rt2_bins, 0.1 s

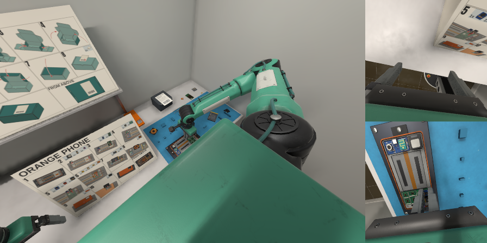R 374 -320 32, 0 -1 -100, 100 -3 0, 10. L 365 333 154, 0 0 -100, 2 -100 0, 110. Base. Head -42 53. Camera 108 -49 688, 44 -40 -80, -67 -75 0

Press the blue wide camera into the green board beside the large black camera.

0 128 128 126 128 128 128 255 128 128 128 128 128 128 0 128 128 128 128 128
